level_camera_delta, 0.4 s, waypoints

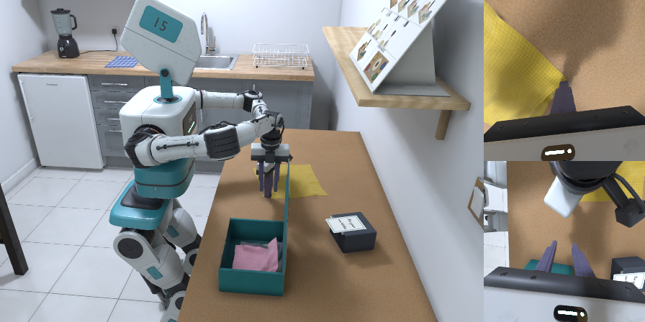R 98 740 1200, 0 100 0, 100 0 -6, 39. L 109 859 1338, 0 100 1, -50 1 -86, 0. Base. Camera 1673, 0 47 88, 100 0 0

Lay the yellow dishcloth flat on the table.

R500500500 L497502494499501500500 B500500500
